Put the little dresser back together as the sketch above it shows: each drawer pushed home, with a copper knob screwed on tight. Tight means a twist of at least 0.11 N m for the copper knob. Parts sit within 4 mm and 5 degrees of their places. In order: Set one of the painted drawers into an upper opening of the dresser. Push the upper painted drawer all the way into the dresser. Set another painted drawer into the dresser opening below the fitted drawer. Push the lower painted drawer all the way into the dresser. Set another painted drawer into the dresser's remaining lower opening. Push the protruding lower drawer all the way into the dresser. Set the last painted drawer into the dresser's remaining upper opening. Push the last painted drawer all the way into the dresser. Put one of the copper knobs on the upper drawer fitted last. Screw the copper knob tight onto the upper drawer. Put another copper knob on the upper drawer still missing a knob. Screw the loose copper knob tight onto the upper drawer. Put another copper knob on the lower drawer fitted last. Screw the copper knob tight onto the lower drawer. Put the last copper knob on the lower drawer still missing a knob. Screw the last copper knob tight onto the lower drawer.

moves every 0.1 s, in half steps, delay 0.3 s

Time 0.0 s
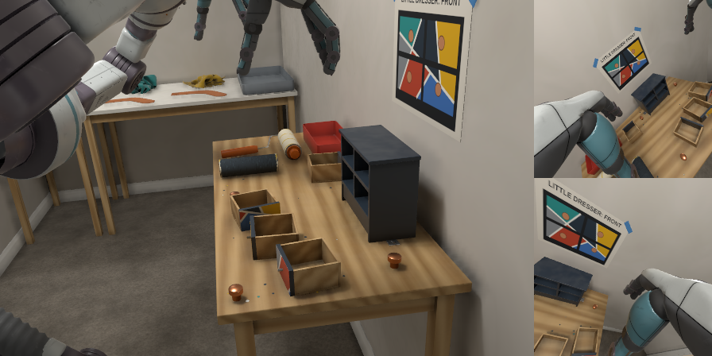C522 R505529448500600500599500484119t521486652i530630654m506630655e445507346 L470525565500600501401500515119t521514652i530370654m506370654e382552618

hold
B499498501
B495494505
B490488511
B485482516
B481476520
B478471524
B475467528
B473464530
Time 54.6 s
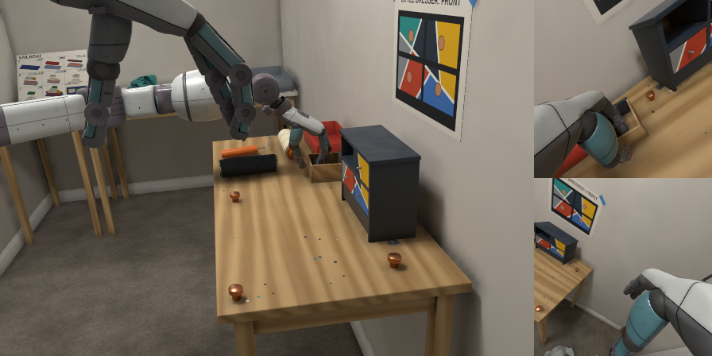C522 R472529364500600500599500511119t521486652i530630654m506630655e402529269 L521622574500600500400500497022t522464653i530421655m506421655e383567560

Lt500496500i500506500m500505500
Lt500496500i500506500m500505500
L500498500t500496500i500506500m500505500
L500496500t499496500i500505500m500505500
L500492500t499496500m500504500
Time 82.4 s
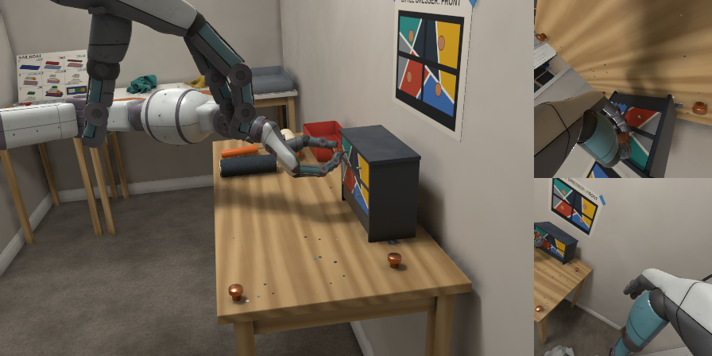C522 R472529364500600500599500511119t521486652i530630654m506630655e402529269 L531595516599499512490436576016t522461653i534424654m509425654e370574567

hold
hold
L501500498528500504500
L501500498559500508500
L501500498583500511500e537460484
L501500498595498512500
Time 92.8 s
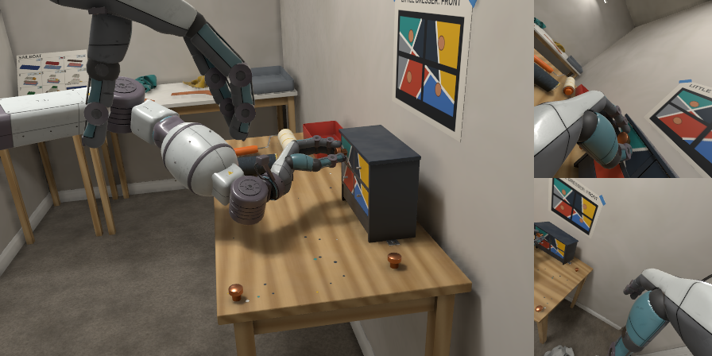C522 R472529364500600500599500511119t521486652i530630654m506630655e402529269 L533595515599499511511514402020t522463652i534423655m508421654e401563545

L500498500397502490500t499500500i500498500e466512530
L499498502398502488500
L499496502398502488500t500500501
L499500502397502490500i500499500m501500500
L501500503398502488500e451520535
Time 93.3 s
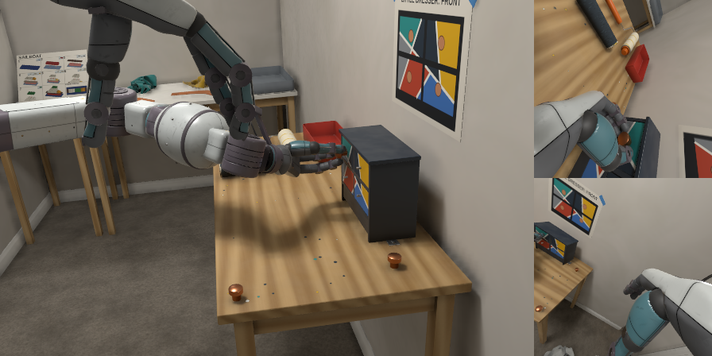C522 R472529364500600501599500511119t521486652i530630654m506630655e402529269 L533595515599499512508428431028t522467653i534418654m508418654e394569551

L501500503398502488500
L501500503398504488500m500499500
L498502503398504488500
L498502503399502487500
L501502503404502485500e456534519
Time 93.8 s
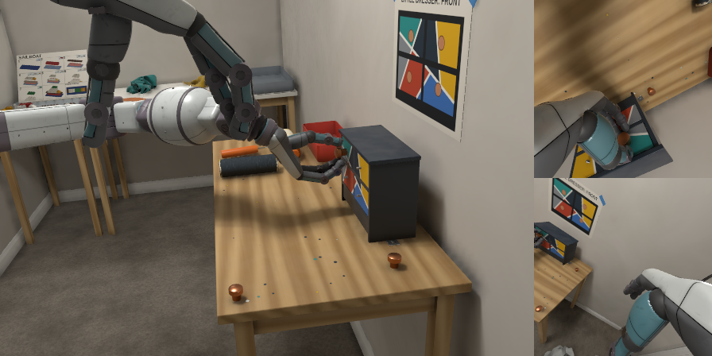C522 R472529364500600501599500511119t521486652i530630654m506630655e402529269 L533595515599500514497402517029t522467653i534417654m509418654e382574559

L501504503413504486500
L501504503421504489500
L500504500426502490500
L500504500430500490500
L501506498433500490500
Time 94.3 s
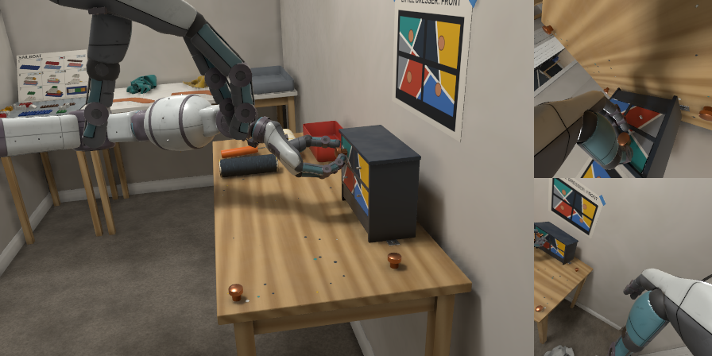C522 R472529364500600500599500511119t521486652i530630654m506630655e402529269 L532595515599501513490450586029t522467653i534417654m509417654e371583565

L501506498431500488500
L501508498429500487500
L502508501438500488500e499626418
L500508500467500493500e499572447
L501502498491498496500e501530477
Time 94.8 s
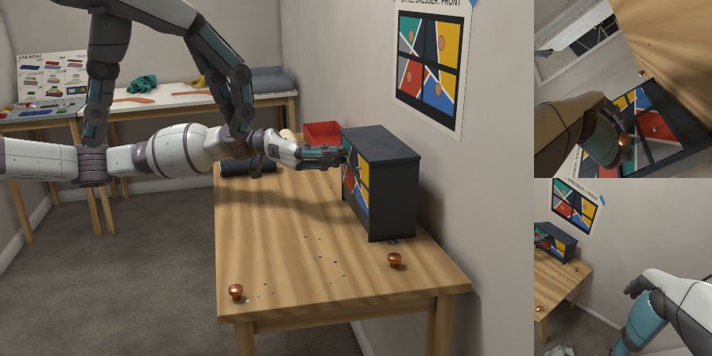C522 R472529364500600500599500511119t521486652i530630654m506630655e402529269 L532595516599502512488513598029t522467653i534417654m509417654e367608558

L499502497
L501504496501500498500
hold
hold
Lt500497500i500502500m500503500
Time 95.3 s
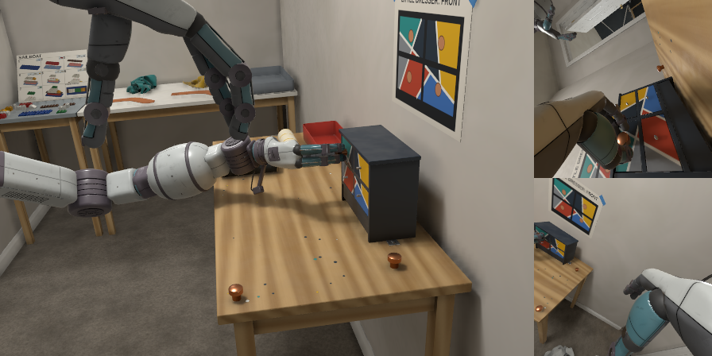C522 R472529364500600500599500511119t521486652i530630654m506630655e402529269 L532595516599501512488535593029t522467653i534417654m509417654e366624547

Lt500494500i500504500m500505500
Li500504500e501504496
Lt499495500i500504500m500505500
L500500500503500499500t499501500i500504500m500501500e501504496
L500500500506500502500t500494499i500502500m500503499e501496503
L501500498522500503500t501482494i499506498m499508496e501468524
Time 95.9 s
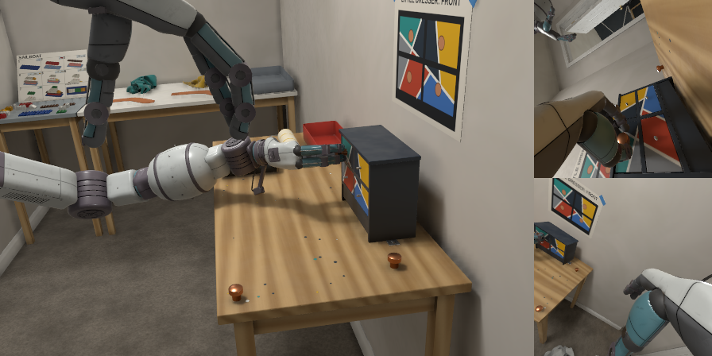C522 R472528364500600500599500511119t521486652i530630654m506630655e402529269 L532596516599500512489534593022t522463654i534421654m509421654e367625546

L503498499540500505500t503471489i498510496m499513494
L501498498558500507500i498510496
L501498498567500510500t502476492i498508497m500511496e505370573
L501498498572500511500t501477492m500510496
L501498498576502512500t501473490i498510497m500512495
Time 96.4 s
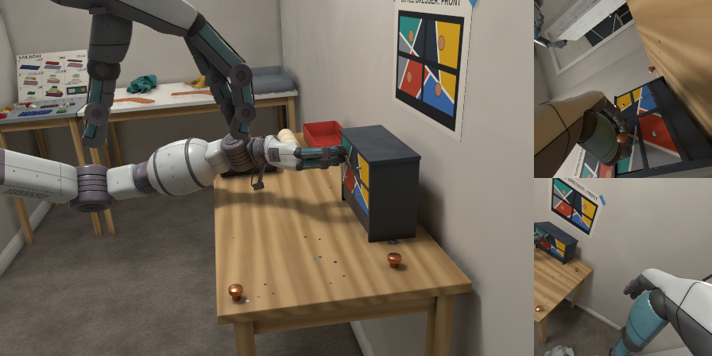C522 R472529364500600500599500511119t521486652i530630654m506630655e402529269 L533596516599500512488519597016t522460653i534424654m508423654e367619550

L502498497578502513500t501471489i498512496m499513494
L502500497584500514500i499511496e529418510
L503500495596500515500m499512495
L503500495606500514500t501472490
L503500495610500515500
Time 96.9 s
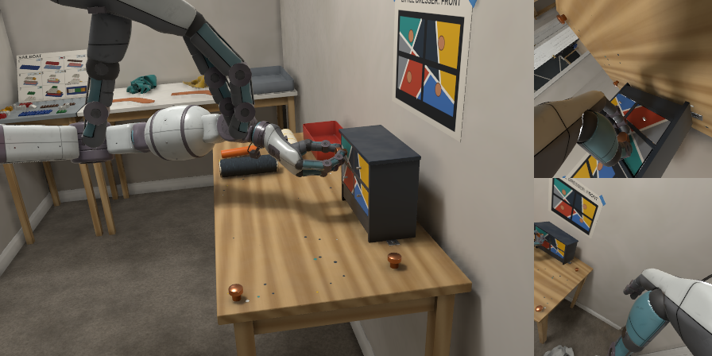C522 R472528364500600500599500511119t521486652i530630654m506630655e402529269 L533595516599499512489455589016t523460653i533424654m509423654e369590564

L503502495612498516500
L503502495612496516500t500473490i498509497e561458466
L503504495610496514500
L503504495601498513500t500474490m500511495e555460464
L503504495594498514500
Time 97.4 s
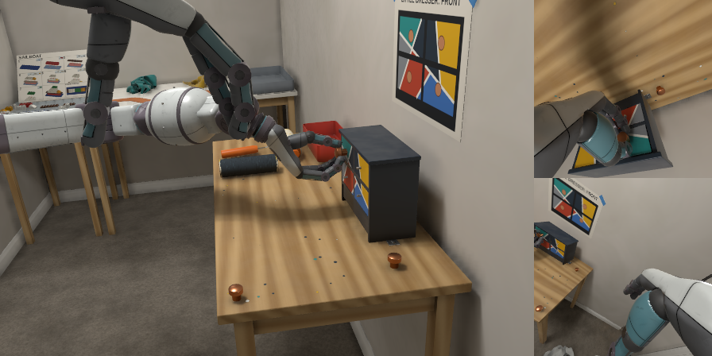C522 R472528364500600500599500511119t521486652i530630654m506630655e402529269 L533594516599499511497401517015t523460653i534425653m508423654e380577561

L503504495597498513500
L502506497604498513500
L502506497611498513500e544482462
L502506497611498513500
L502506497611498513500
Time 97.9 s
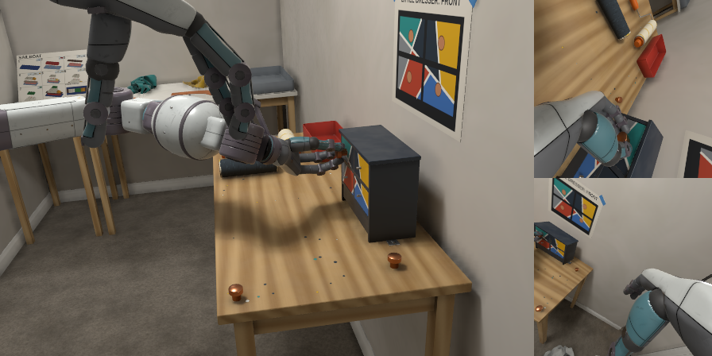C522 R472528364500600500599500511119t521486652i530630654m506630655e402529269 L533594515599499511507427432015t523459653i534424653m508423654e392568553

L501506498611498513500e527478473
L503506499581498508500t499474490i498511497m500513495
L503504499538498504500
hold
hold
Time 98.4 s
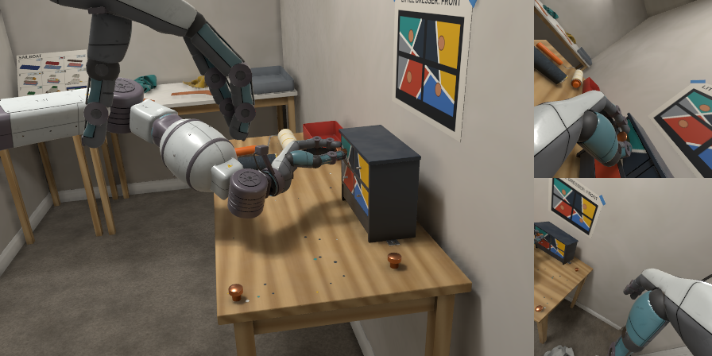C522 R472528364500600500599500511119t521486652i530630654m506630655e402529269 L533595515599500511511518402015t523459653i534424654m508422654e400563545

L503504499497500501500t500477492i498509497m499512495
L503504499496500499500t500490497i499504499m500505498
L500504500491500499500t500501500i501500500m500501500
L500504500481500500500i500499500m500499500
L500504500450502496500
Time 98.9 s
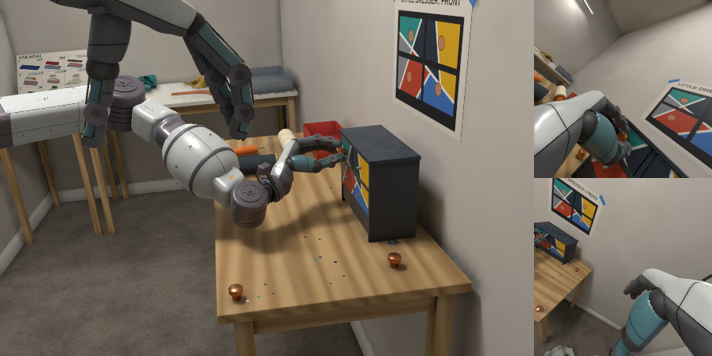C522 R472528364500600500599500511119t521486652i530630654m506630655e402529269 L533595515599499512511534407016t522459653i534424654m509422654e401562544

L501502498417502491500t499500500i499499500m500499500
L500502500398500488500t500502500i499499500m500499500e480518520
L500500500395500489500t500504500i500497500m500497500
L500500500397500490500
L500498500398500488500i500497499m500499499
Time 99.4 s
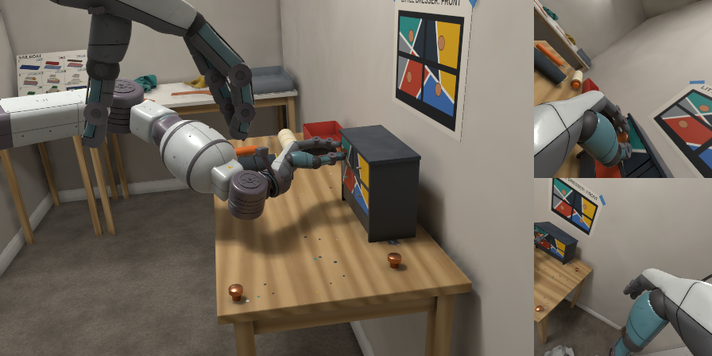C522 R472528364500600500599500511119t521486652i530630654m506630655e402529269 L533595515599499511511500401020t522461653i534421654m509420654e399565546

L499496502398500488500t500502500i500499500m501500500e458514535
L499496502398502488500
L499498502398502488500
L501500503398502488500t499501500
L501500503396504487500m499500500
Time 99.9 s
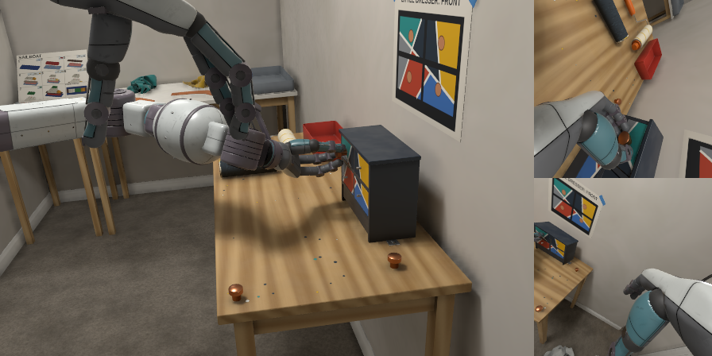C522 R472529364500600501599500511119t521486652i530630654m506630655e402529269 L533595515599499513507419442027t522465653i534418654m509418654e391570553

L501500503396504487500i500499500e445526533
L499502504396504487500
L499500504399502487500
L499502502408502488500
L501504503417502489500
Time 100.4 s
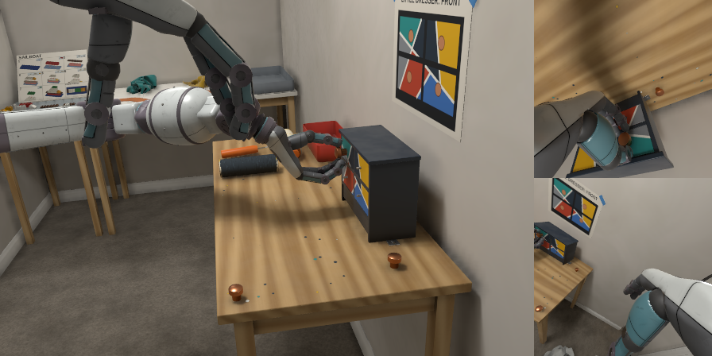C522 R472529364500600501599500511119t521486652i530630654m506630655e402529269 L533595515599500513496405532028t521467653i534418654m509418654e379577561

L502504501424504489500
L502504501428502489500
L500504500431500488500
L501506498431500488500
L501508498431500488500e492640435
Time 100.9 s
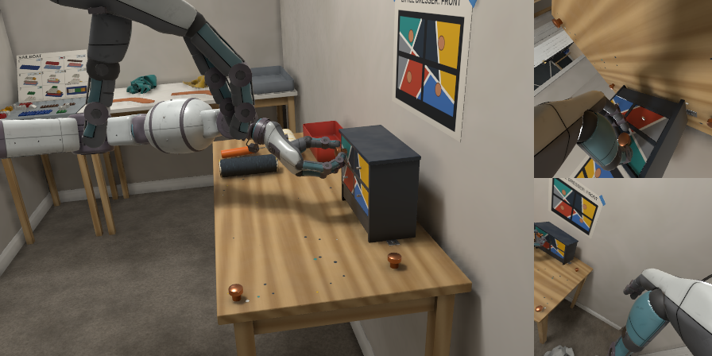C522 R472529364500600501599500511119t521486652i530630654m506630655e402529269 L533595516599501512489460591029t521467653i534417654m509418654e369588564

L501508498429500487500e497642417
L500506500447500489500
L500508500476500494500
hold
hold
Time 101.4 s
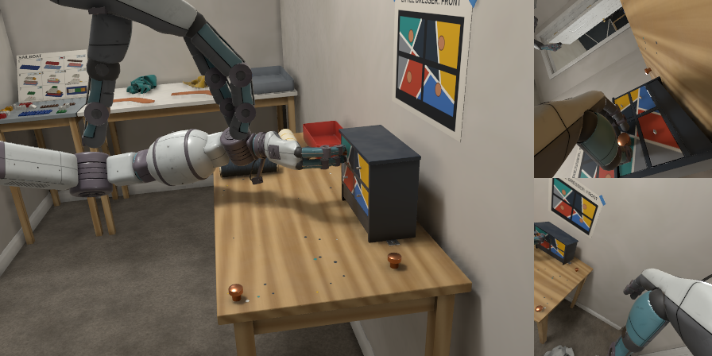C522 R472529364500600500599500511119t521486652i530630654m506630655e402529269 L533595516599502512488523597029t521467653i534417654m509418654e367617553

hold
L501502498500500500500
Lt500499500i500501500m500502500
Lt500496500i500504500m500504500
Lm500504500e500508493
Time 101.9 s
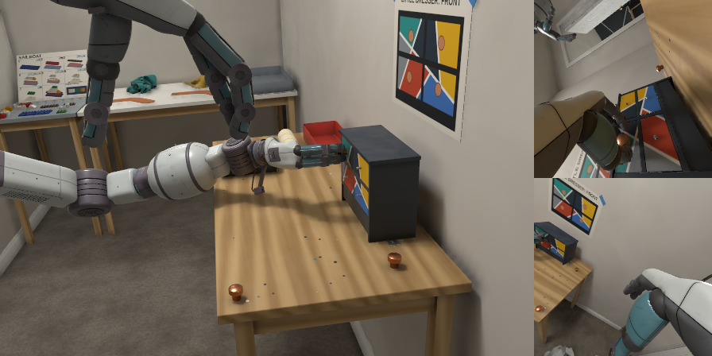C522 R472529364500600500599500511119t521486652i530630654m506630655e402529269 L533596516599500512489534593029t521467653i534417654m509418654e367624547

Lt500496500i500505500m500505500
Lt500501500i500505500m500504500e500510493
L500500500503500499500t500501500i500499500m501500500
L500500500507500500500t501488497i499504499m500505498
L500498500524500504500t503475493i498509497m500510495
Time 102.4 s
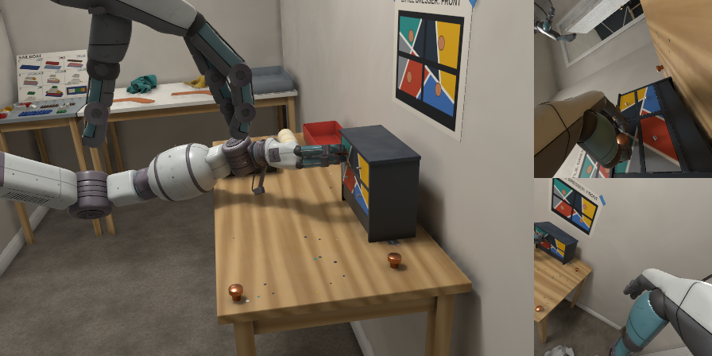C522 R472529364500600500599500511119t521486652i530630654m506630655e402529269 L533596516599500512489534593021t521464653i534422654m509422655e367625546

L501498498542500506500t503473491i498512496m499512494
L501498498558500507500t502475491m499514494
L501498498568500509500t500482494i499507497m499510495
L501498498574500510500t500480493i499508497m500511495e510362561
L501498498576500512500t501477492i499509497m500512495
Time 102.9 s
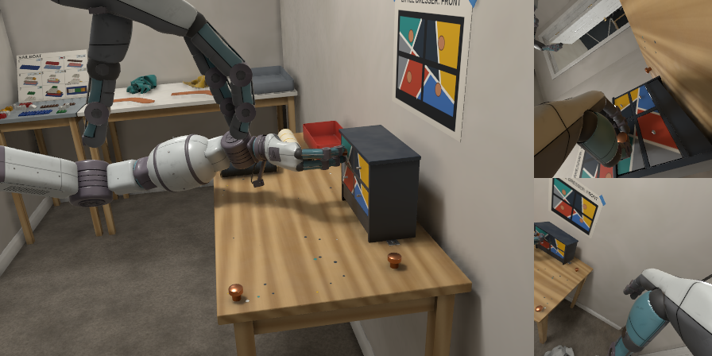C522 R472528364500600500599500511119t521486652i530630654m506630655e402529269 L533596516599500512488513598016t523460652i533425654m509423654e367618551

L501498498578502513500t501473490i498510496m499513494
L501498498584502514500t501472489i498511496m499514494
L502500497596500515500
L502500494607498515500t500473490
L502500494612498516500
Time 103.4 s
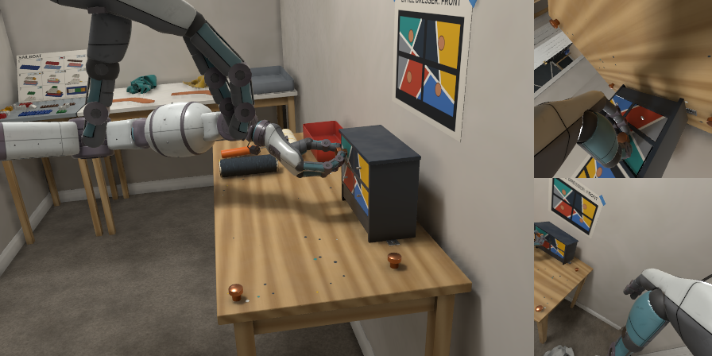C522 R472528364500600500599500511119t521486652i530630654m506630655e402529269 L533595516599499512489447584016t523460652i533425653m509423654e369589564

L503500495612498516500e556456472
L503500495612498516500
L503502495607498515500e559458465
L502502494598498514500
L502504494594498514500e551474462
